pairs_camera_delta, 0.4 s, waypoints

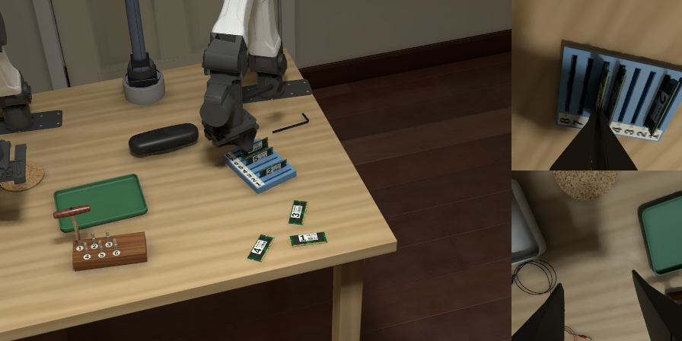R -502 9 1679, 3 72 70, 98 -15 10, 75. L -14 -51 1838, 4 77 64, 56 52 -65, 3. Camera 1183, -4 -77 -64

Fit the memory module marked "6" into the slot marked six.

R: position x=+0 y=+0 z=+0 | L: position x=+0 y=+5 z=+3 grip=-3
